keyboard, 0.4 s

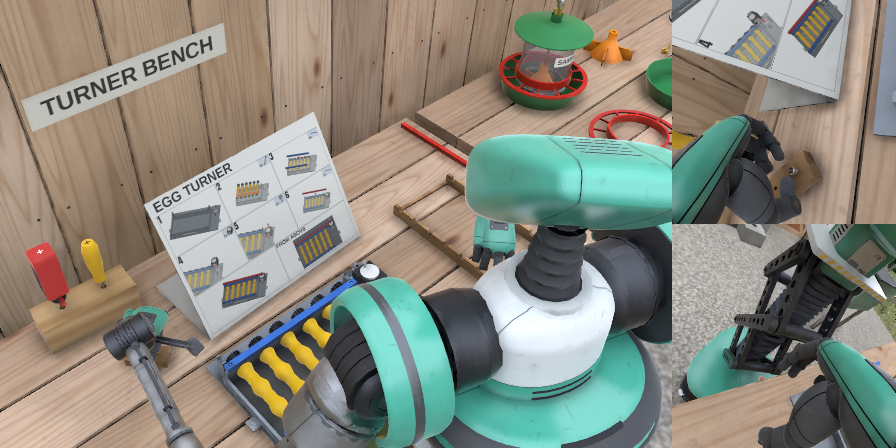R 321 1004 914, 0 100 0, -7 0 -100, 69, tips 15 5 124, 24 89 126, 7 88 125, -10 41 66, -21 39 60. L -334 1093 783, -19 98 4, -7 3 -100, 10, tips 17 -29 106, 18 -65 108, 7 -43 74, -10 -41 66, -21 -39 60. Base. Camera 1123, 1 70 72, 100 -1 0

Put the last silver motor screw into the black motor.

L> d1 f17
